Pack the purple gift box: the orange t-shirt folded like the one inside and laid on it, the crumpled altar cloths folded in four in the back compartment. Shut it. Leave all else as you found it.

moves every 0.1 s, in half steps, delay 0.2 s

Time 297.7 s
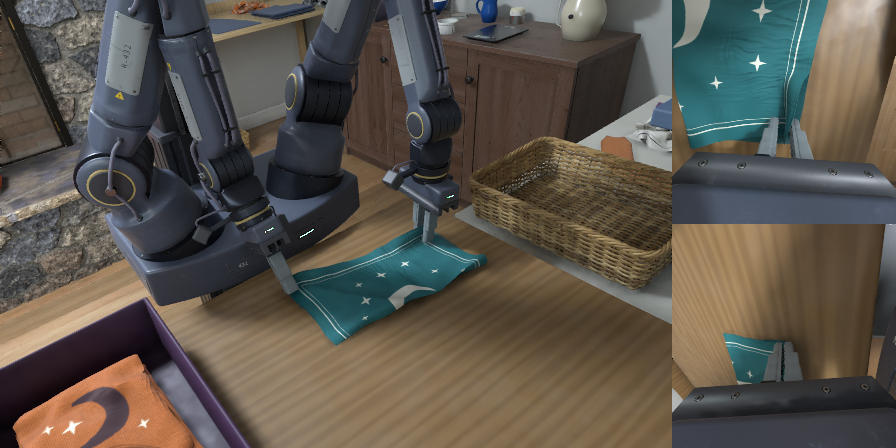C533 R465634406534588466457547577002e440505422 L524635438493600502448495585010e516505466

L496500502
hold
hold
hold
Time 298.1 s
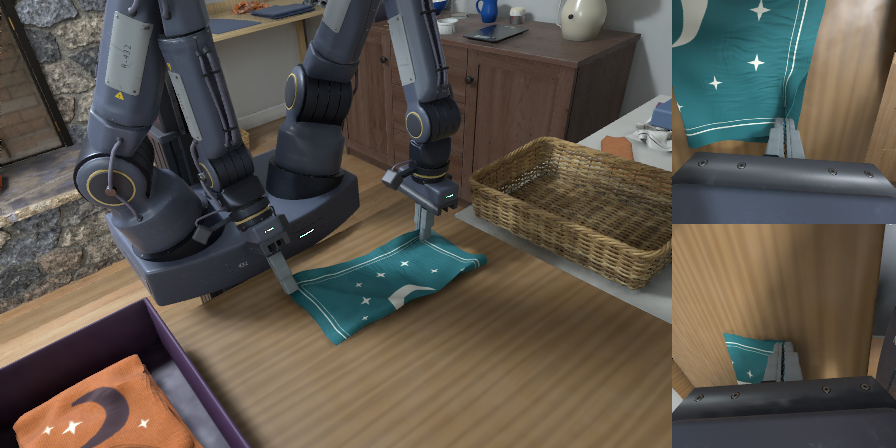C533 R465634406534588466457547577002e440505422 L524635438493600502448495585002e516505466

L498498501
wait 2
L498496501494500497500
L501494502488500495500
L502494504485500492500
L502494504481500490500
L502494504478500489500
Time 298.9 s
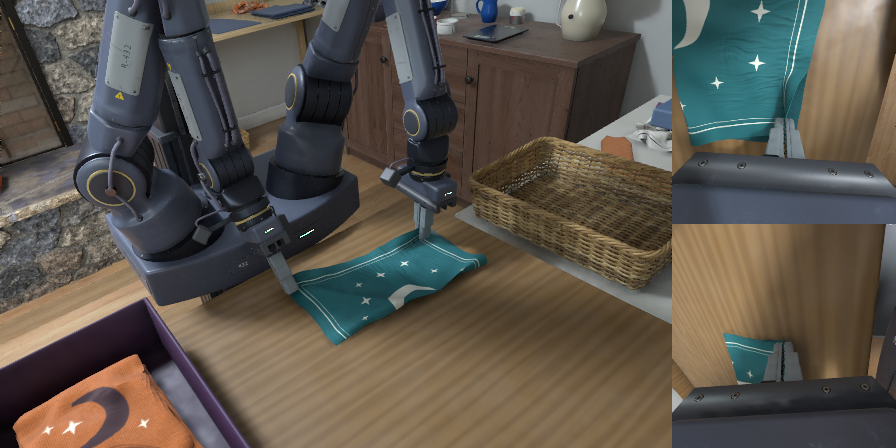C533 R465634406534588466457547577002e440505422 L525634438496600496448501585002e515504470

L502494504476500488500
L503498505476500488500
L503498505475502486500
L504498507475502486500
